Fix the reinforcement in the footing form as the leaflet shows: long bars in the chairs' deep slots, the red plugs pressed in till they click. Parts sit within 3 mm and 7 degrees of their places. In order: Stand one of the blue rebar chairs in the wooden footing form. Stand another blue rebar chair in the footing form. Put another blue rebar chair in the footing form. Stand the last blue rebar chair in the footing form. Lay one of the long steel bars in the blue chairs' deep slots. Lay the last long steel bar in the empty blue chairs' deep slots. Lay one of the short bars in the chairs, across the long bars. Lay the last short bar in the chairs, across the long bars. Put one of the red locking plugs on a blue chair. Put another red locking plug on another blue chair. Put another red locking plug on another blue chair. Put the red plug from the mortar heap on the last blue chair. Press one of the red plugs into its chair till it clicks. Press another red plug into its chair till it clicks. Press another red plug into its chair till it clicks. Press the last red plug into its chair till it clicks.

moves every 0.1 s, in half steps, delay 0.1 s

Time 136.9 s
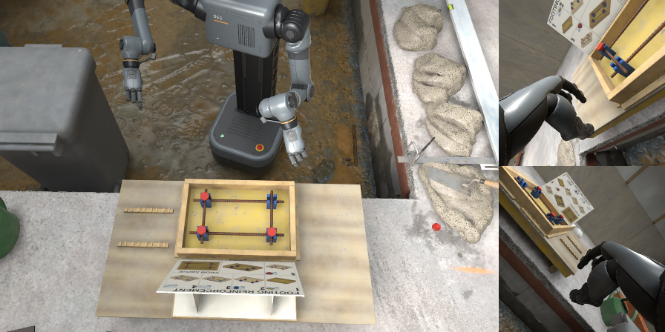C563 R379812483488593465519467407028t517515623i526577625m506544575r487540566e372765612 L540815421538593497489508599029t517485623i526423625m506457574r487460566e548827508

R500500497 B500500554
L501500502 B500500561
B500500567
L503500500 B500500571
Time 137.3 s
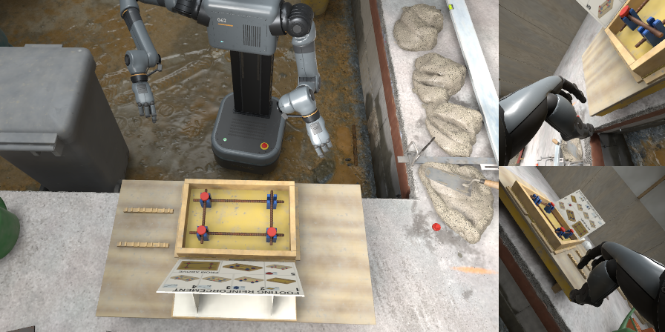C563 R395813465494593463535467412028t517515623i526577625m506544575r487540566e366765593 L564815432538593503473508596029t517485623i526423625m506457574r487460566e557827518

R502500499 B500500575
B500501579
B500501581
L501500502 B500501583
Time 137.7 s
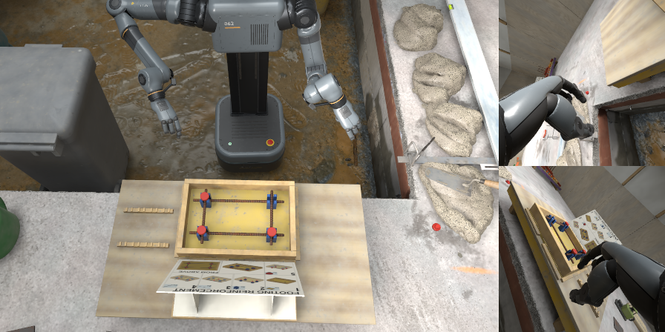C563 R420813446503593463554468423028t517515623i526577625m506544575r487540566e363765564 L593815452536593511452508587029t517485623i526423625m506457574r487460566e566827535

B499501584
B499501584
L500498500500498500500 B500501585
B500501584
